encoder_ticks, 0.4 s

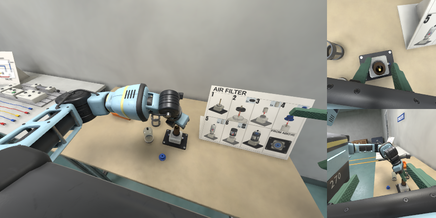R joints 35 43 17 125 -51 79 -39, 342 -231 1226, 6 100 -7, 99 -5 9, 110. L joints 95 27 -84 108 -121 79 58, 502 43 988, 39 -17 -90, -41 -91 0, 46. Torso joints 480. Base. Head 15 42. Camera 142 22 1408, 71 20 -67, 26 -96 0
2441,2535,2237,3470,1466,2943,1599,110,3127,2355,1087,3277,672,2953,2703,46,480,0,0,2048,2222,2528

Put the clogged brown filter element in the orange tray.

2441,2536,2237,3470,1466,2943,1599,110,3083,2354,1062,3262,619,2916,2707,46,480,0,0,2048,2221,2528
